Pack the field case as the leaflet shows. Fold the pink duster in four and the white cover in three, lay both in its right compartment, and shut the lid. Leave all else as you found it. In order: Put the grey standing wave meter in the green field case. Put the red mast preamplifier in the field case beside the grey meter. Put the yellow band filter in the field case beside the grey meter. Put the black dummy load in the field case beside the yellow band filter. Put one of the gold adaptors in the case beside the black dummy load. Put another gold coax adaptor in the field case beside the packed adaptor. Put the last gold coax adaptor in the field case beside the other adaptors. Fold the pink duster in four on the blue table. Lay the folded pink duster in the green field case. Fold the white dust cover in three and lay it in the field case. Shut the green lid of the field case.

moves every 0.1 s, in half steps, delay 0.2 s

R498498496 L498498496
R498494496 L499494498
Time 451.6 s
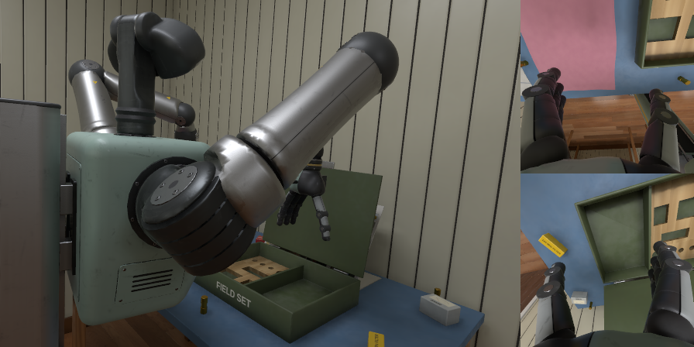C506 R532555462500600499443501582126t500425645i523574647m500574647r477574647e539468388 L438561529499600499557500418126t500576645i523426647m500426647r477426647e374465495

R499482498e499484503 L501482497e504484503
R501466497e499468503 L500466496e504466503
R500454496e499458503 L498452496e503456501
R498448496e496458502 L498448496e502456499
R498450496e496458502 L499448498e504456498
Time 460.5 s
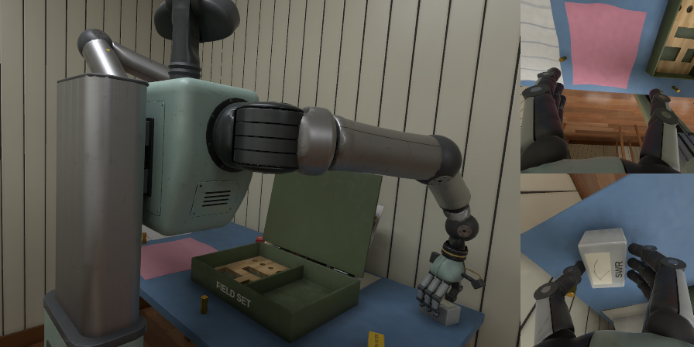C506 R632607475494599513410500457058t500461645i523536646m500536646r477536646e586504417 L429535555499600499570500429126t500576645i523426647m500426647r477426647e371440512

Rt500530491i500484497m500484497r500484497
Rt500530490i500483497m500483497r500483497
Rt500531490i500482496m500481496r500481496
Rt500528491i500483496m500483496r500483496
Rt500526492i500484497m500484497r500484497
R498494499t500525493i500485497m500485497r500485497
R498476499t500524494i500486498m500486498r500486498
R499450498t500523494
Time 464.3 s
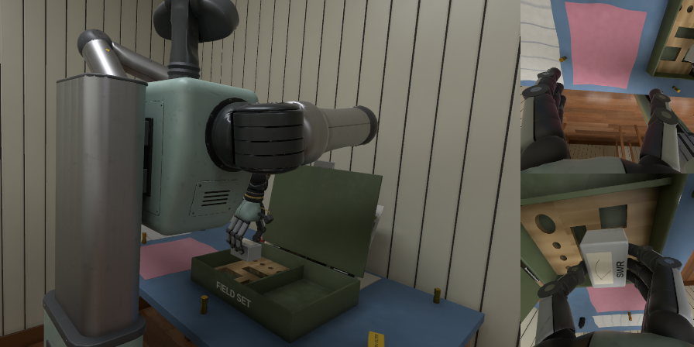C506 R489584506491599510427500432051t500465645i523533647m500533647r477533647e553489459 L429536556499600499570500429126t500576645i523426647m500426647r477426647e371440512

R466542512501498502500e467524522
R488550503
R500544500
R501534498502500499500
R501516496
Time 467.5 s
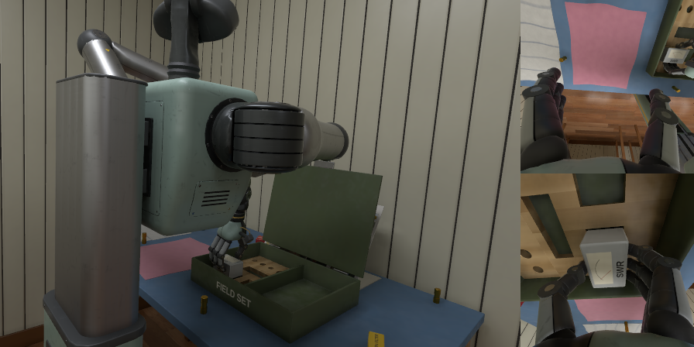C506 R480601511490599511428501430051t500465645i523533647m500533647r477533647e544499466 L429535556499600499570500429126t500576645i523426647m500426647r477426647e371440512

R499510498
R501510498
R501510498
R501506496
hold
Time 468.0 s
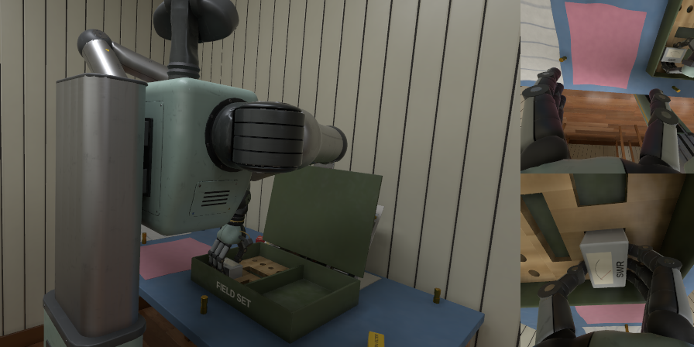C506 R480604511490599511428501430051t500465645i523533647m500533647r477533647e543501466 L429535556499600499570500429126t500576645i523426647m500426647r477426647e371440512

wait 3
R499500498t500509498i500495499m500495499r500495499
Rt500500501i500499500m500499500r500499500
Rt500499500i500501500m500501500r500501500
hold
Rt500500499i500501500m500501500r500501500
Rt500499500i500501500m500501500r500501500
Rt500495500i500506500m500505500r500505500
Rt500493500i500507500m500506500r500506500
Rt500495500i500505500
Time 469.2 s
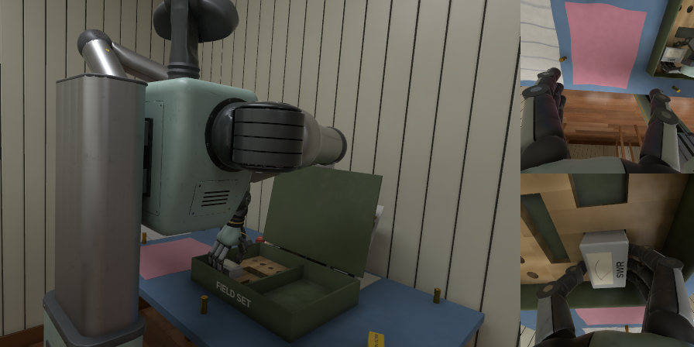C506 R480604511490599511428501430057t500462645i523536647m500536647r477536647e543502466 L429536556499600499570500429126t500576645i523426647m500426647r477426647e371440512

Rt500498500
hold
hold
R501490496
R501474496
R499462498
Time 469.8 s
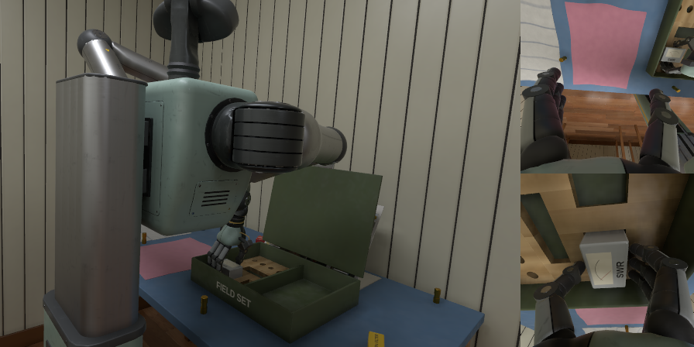C506 R480604511490599511428501430066t500457645i523541647m500541647r477541647e543501466 L429536556499600499570500429126t500576645i523426647m500426647r477426647e371440512

R499458498
R499452498
R499442496
R499440496
R499450498
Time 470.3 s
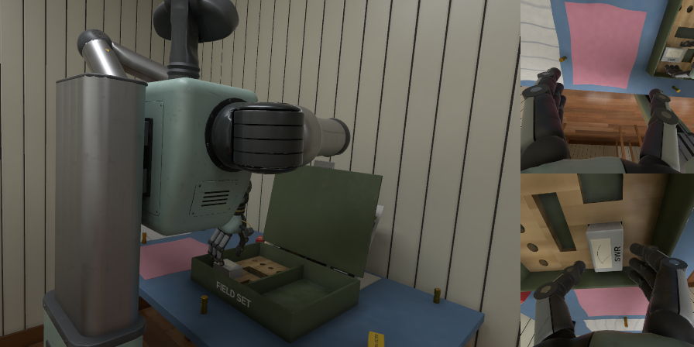C506 R480592511490599511428501430066t500457645i523541647m500541647r477541647e545494465 L429535556499600499570500429126t500576645i523426647m500426647r477426647e371440512

R499468498
R501484498
hold
hold
hold
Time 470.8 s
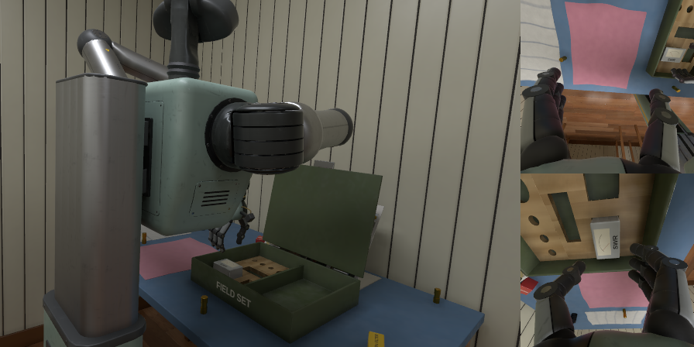C506 R480584511491599511428501430066t500457645i523541647m500541647r477541647e545490464 L429535556499600499570500429126t500576645i523426647m500426647r477426647e371440512

R517498480
R538496464498500501500
R559494450498500499500e556486463
R574492437e562484453
R582490429498500499500e570486440
R587492425497500497500e574486431
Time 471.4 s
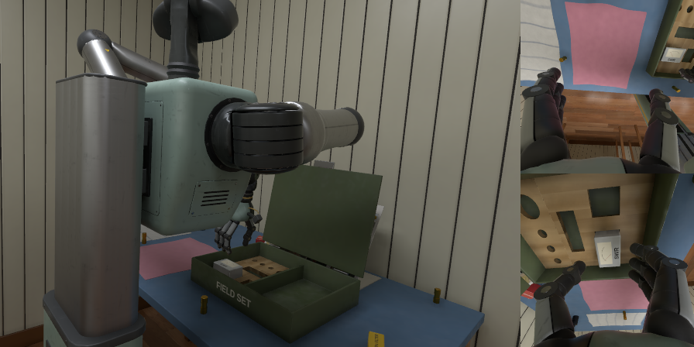C506 R490584503491599510428501430066t500457645i523541647m500541647r477541647e557488456 L429535556500600499570500429126t500576645i523426647m500426647r477426647e371440512

R589492425497500497500
R589490425497500497500
R587490425495500497500
R586492423
R588492423497500497500e551488400
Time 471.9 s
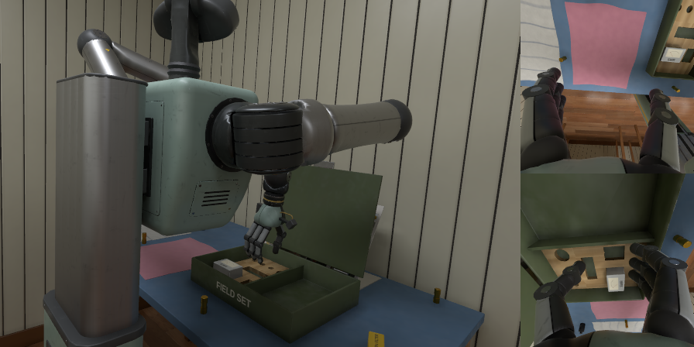C506 R514581484493599508428501430066t500457645i523541647m500541647r477541647e576484434 L429535555500600499570500429126t500576645i523426647m500426647r477426647e371440512

R590492422497500497500e545488394
R587490425e534492393
R587490425497500497500e527492390
R589492425495500497500
R589492425
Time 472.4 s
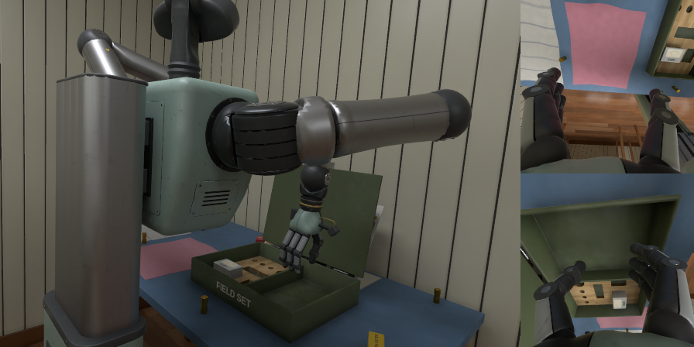C506 R538579463495600506428501430066t500457645i523541647m500541647r477541647e588482404 L429535555500600499570500429126t500576645i523426647m500426647r477426647e371440512

R589492425497500497500e502486389
R589492425e491484396
R585490428497500497500e489502403
R587490425497500497500e484512407
R584492430497500497500
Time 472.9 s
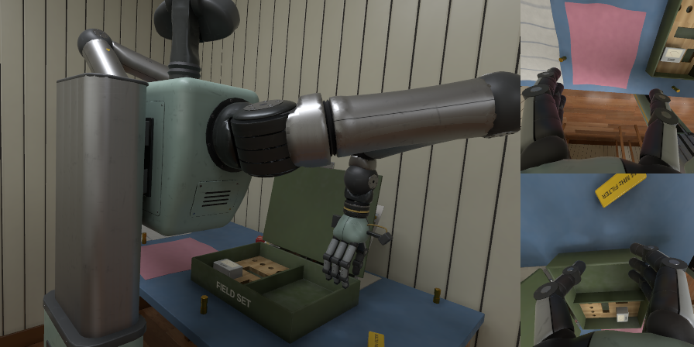C506 R563577443497600503428500430066t500457645i523541647m500541647r477541647e588481373 L429535555500600499570500429126t500576645i523426647m500426647r477426647e371440512

R572494438497500497500
R555494451
R538496466
R520496482
hold
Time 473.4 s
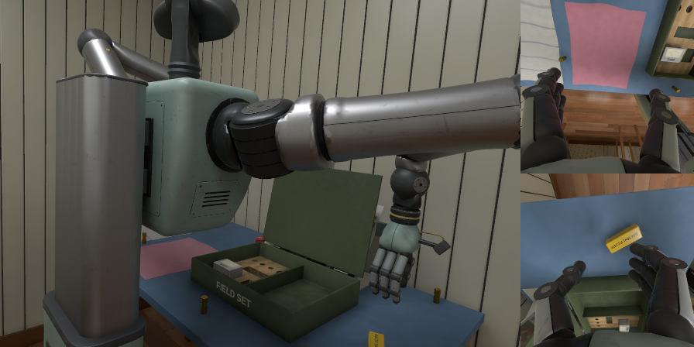C506 R582576427499600501429500430066t500457645i523541647m500541647r477541647e584486355 L429535555499600499570500429126t500576645i523426647m500426647r477426647e371440512

R498498501499500498500
hold
hold
L498500499499498498500
L499500502499494496500
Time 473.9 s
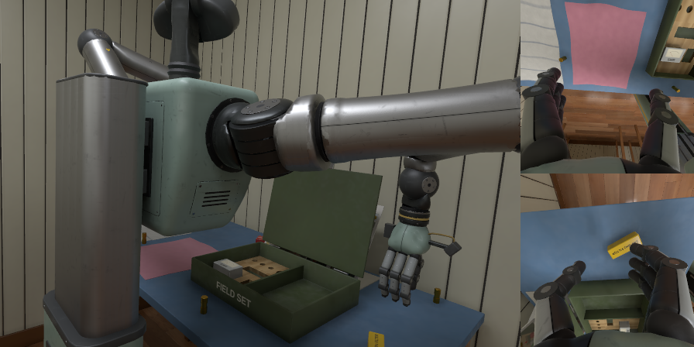C506 R584576426500600501429500430066t500457645i523541647m500541647r477541647e583486355 L429535555499600499570500429126t500576645i523426647m500426647r477426647e371440512

L496502507498488494500
L495508510497482490500
L496512514494476487500
L495514518494470485500e471540515
L493518521491464484500e465550516
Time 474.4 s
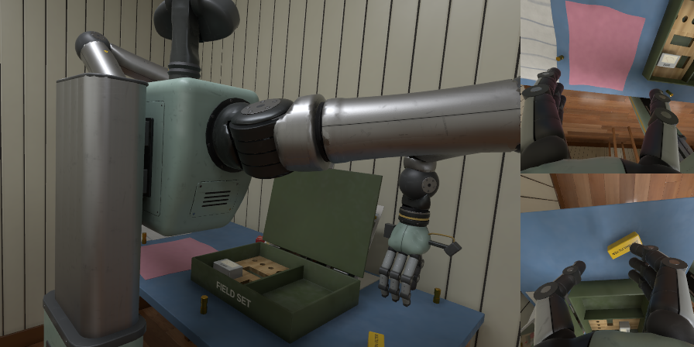C506 R584576426500600501429500430066t500457645i523541647m500541647r477541647e584486355 L429537557505600497577494437126t500576645i523426647m500426647r477426647e367444513

L496524522489460482500e466558518
L500532523484456480500e467566522
L505540524479452479500e470574525
L509548524476450480500e475580530
L519554524474450482500e481588535
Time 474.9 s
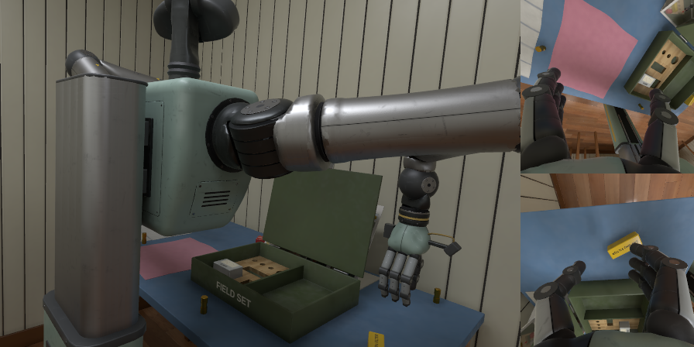C506 R584576426500600501429500430066t500457645i523541647m500541647r477541647e584486355 L429544563524597491592474471126t500576645i523426647m500426647r477426647e358461518

L529560521470452484500e491592540
L538566516465454487500e502594545
L551570512462454490500e516594549
L563572509461458494500e527590552
L574572504460460497500e543586554
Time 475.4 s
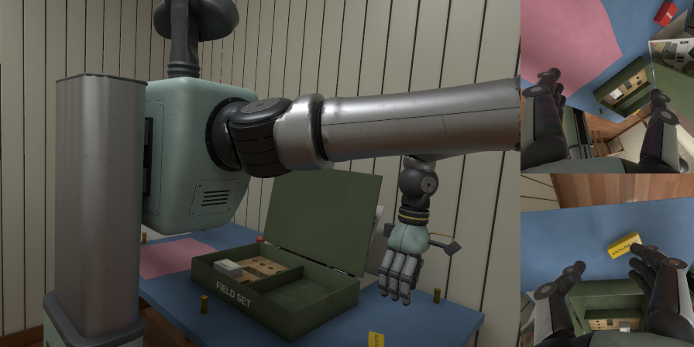C506 R584576426500600500429500430066t500457645i523541647m500541647r477541647e584486355 L437560569544587480589460523126t500576645i523426647m500426647r477426647e356485529

L583570499459464503500
L591564497461468509500
L593562492463470515500e581554558
L593552492468474520500e591534555
L595540496474476524500e600520552
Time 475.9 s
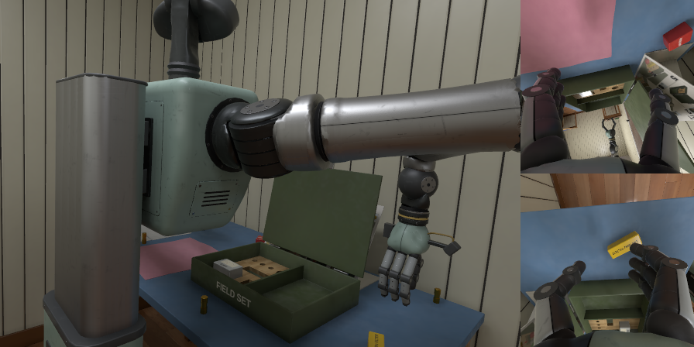C506 R584576426500600500429500430066t500457645i523541647m500541647r477541647e584486355 L459579570551578465574480564126t500576645i523426647m500426647r477426647e373505544

L593536496479476529500e605510547
L584524503486478531500e607494540
L574514510492478531500e605482534
L568506518499478532500e606470528
L557500523505480532500e602464521
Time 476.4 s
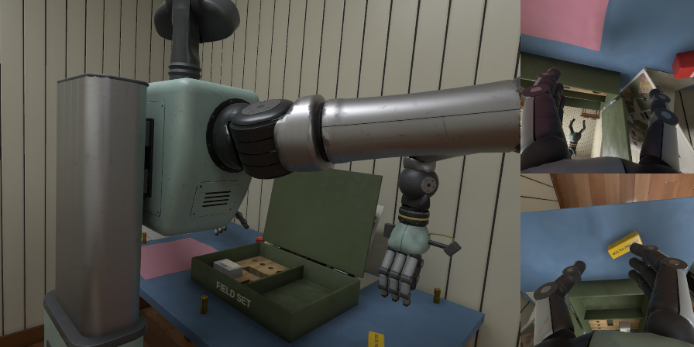C506 R584576426500600500429500430066t500457645i523541647m500541647r477541647e583486355 L483589570540582458558513580126t500576645i523426647m500426647r477426647e401506556

L546496522511484530500e595458510
R499498498 L538492523515486529500e588456504
L530488527516488527500e587456498
L524482533520488526500e579456494
L521474536521488523500e570456490
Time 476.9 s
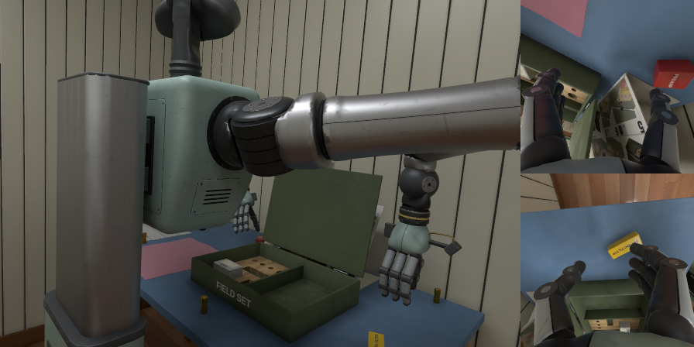C506 R584576426500600500429500430066t500457645i523541647m500541647r477541647e583486355 L496590577521593470539520590126t500576645i523426647m500426647r477426647e425495559

L515472537522488519500e565458486
L512470536521488515500e554458485
L510468535520490513500e548464484
L507470531517490510500e542474486
L503474526512492507500e532484489
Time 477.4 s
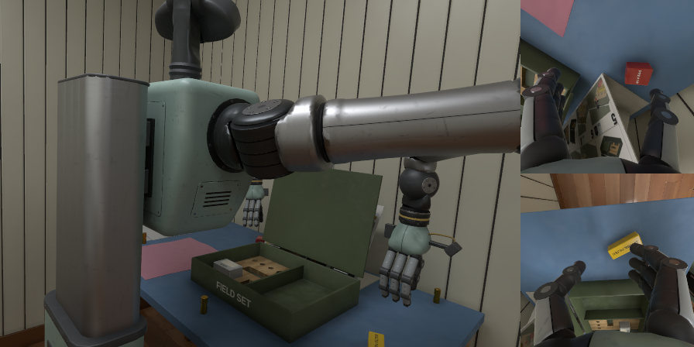C506 R584576426500600501429500430066t500457645i523541647m500541647r477541647e583486355 L501583588505599490526509596126t500576645i523426647m500426647r477426647e439483555

L501478518510496505500e524488491
L501486510507498504500e519490493
hold
L498498501
L498498499
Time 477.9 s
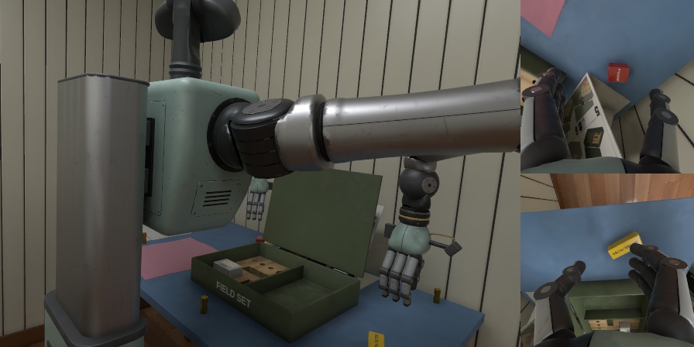C506 R584576426500600501429500430066t500457645i523541647m500541647r477541647e583486355 L502577594500600500521500598126t500576645i523426647m500426647r477426647e444479553

hold
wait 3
L495498497
hold
hold
L500500500
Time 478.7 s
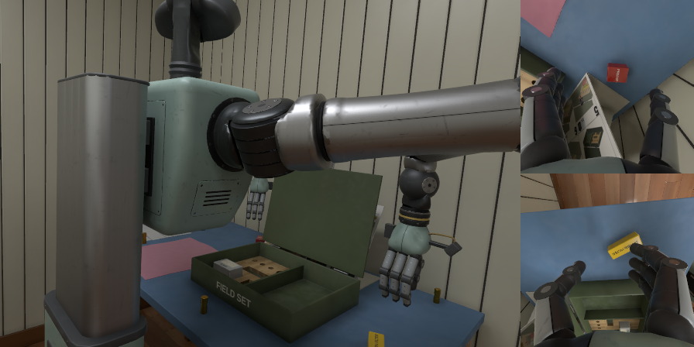C506 R584576426500600501429500430066t500457645i523541647m500541647r477541647e583486355 L502577594500600500521500598126t500576645i523426647m500426647r477426647e443479554

L507510509t500496500i500504500m500504500r500504500
L515524516t500493500i500507500m500507500r500507500e534538496
L526538524500498500500t500490500i500510500m500510500r500510500e550558494
L529550529t500489500i500510500m500510500r500510500e565566488
L521558521t500491500i500510500m500510500r500510500e560562485
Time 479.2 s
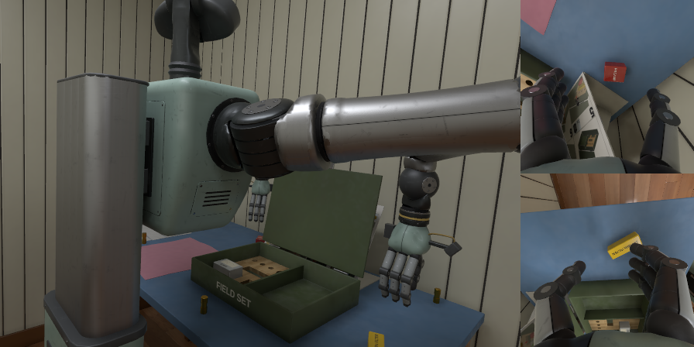C506 R584576426500600501429500430066t500457645i523541647m500541647r477541647e583486355 L506582598500600500520500598117t500569645i523433647m500433647r477433647e450486553

L510560512t500493500i500511500m500511500r500511500
L503546503t500494500i500511500m500511500r500511500
L498536501t500494500i500511500m500511500r500511500
L498518499t500493500i500504500m500504500r500504500
Lt500492499i500504500m500504500r500504500
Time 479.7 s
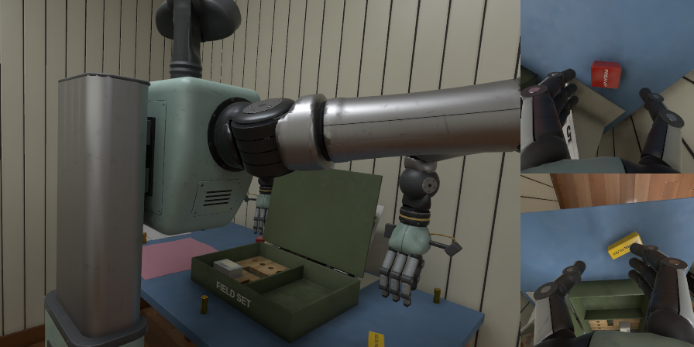C506 R584576426500600501429500430066t500457645i523541647m500541647r477541647e583486355 L509596601500600500520501598090t500558646i523450647m500450647r477450647e459498550

L498498499t500491499i500503500m500503500r500503500
Lt500499500
Lt500489500i500509500m500509500r500509500
Lt500500499i500501500m500501500r500501500
Lt500497500
